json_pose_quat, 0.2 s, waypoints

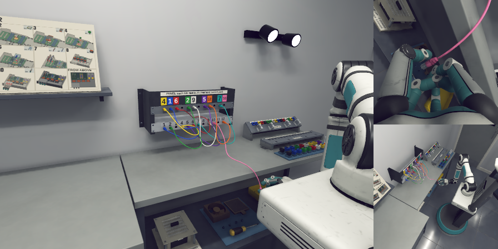R 459 -136 788, 84 36 -40, 38 -92 -2, 33, tips 0 -25 145, -14 4 114, 14 20 147, -14 20 147, 21 7 89. Base. Camera -106 509 1308, 88 -40 -27, -41 -91 2
{"arm": {"position": [0.459, -0.136, 0.788], "rotation": [0.114, -0.821, -0.159, -0.536], "gripper": 0.033, "thumb": [0.000, -0.025, 0.145], "index": [-0.014, 0.004, 0.114], "middle": [0.014, 0.020, 0.147], "ring": [-0.014, 0.020, 0.147], "little": [0.021, 0.007, 0.089]}, "base": [0.000, 0.000, 0.000]}

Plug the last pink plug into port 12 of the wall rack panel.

{"arm": {"position": [0.458, -0.130, 0.785], "rotation": [0.128, -0.821, -0.155, -0.534], "gripper": 0.034, "thumb": [0.000, -0.026, 0.146], "index": [-0.019, 0.006, 0.107], "middle": [0.014, 0.019, 0.146], "ring": [-0.014, 0.020, 0.146], "little": [0.020, 0.006, 0.093]}}
